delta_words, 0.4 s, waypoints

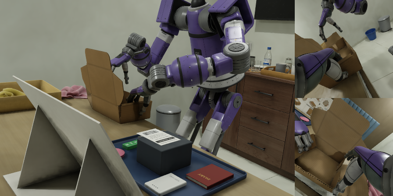R -131 292 1418, -8 99 -7, -76 -10 -64, 96, tips 15 -12 123, 21 106 124, 4 106 126, -12 106 122. L -17 378 1235, -10 99 13, 59 17 -79, 28, tips 16 -39 123, 21 -82 125, 4 -82 124, -12 -81 121. Base. Camera 417, 1 25 97, 100 -4 0

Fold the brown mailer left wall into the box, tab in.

R left 2 down 14 away 1t500500500i500500500m500500500r500501500 L down 1 tipaway 0 close 15t502479490i499515498m500505500r499503500 B500500500
